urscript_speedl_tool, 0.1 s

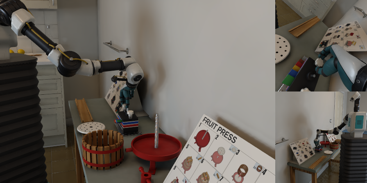R -61 473 1397, 0 100 0, -36 0 93, 35, tips 15 22 124, 24 72 125, 7 71 126, -10 40 66, -22 39 60. Base. Camera 596, 0 27 96, 100 -1 0

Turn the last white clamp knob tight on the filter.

speedl(in_tool([0.000, 0.000, 0.000, 0.00, 0.01, 0.15]), a=5)
rq_move(222)
set_thumb([0.000, -0.037, 0.001])
set_index([0.002, 0.022, 0.001])
set_middle([0.000, 0.028, -0.004])
set_ring([0.000, 0.000, 0.000])
set_little([0.000, 0.000, 0.000])
set_base([0.000, 0.000, 0.00])
